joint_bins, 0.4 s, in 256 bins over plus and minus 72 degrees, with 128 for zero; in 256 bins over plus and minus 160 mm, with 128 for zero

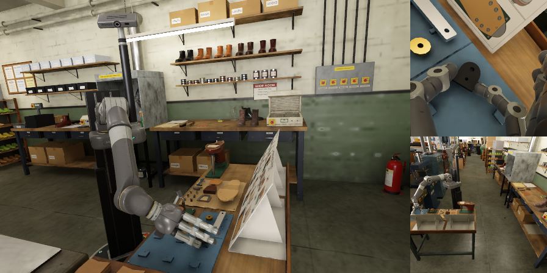R joints 1 79 -5 62 64 62 -84, 814 164 856, 31 74 -60, 92 -8 38, 119, tips 0 -46 175, 30 97 175, 0 97 175, -30 3 172. Torso joints 875. Base. Camera 1471 -145 1367, -86 46 -21, 49 87 -7

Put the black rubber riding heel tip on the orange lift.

131 105 135 170 150 113 109 171 128 133 128 128 128 128 128 128 128 128 128 128 128 128 128 128
